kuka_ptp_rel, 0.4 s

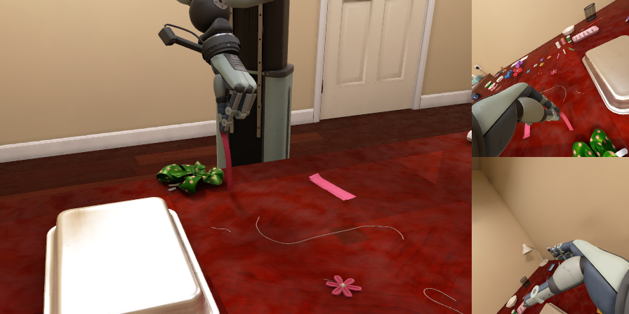R joints 143 30 10 142 -59 57 -4, 489 -81 429, 51 86 -6, 86 -51 8, 81, tips 13 -10 103, 18 89 104, 3 90 105, -11 90 102. L joints 119 -4 31 121 63 12 98, 450 189 124, 27 -9 -96, -35 -94 -1, 0, tips 9 -34 105, 15 -42 105, 6 -38 53, -9 -36 47. Torso joints 752. Camera 1124 526 395, -83 -39 -40, -43 90 0

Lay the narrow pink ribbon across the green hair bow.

R: PTP_REL {A1 -0.01, A2 -0.11, A3 0.03, A4 -0.07, A5 0.07, A6 0.05, A7 0.15}
L: PTP_REL {A1 -0.45, A2 -1.95, A3 1.42, A4 3.86, A5 2.84, A6 0.93, A7 12.26}
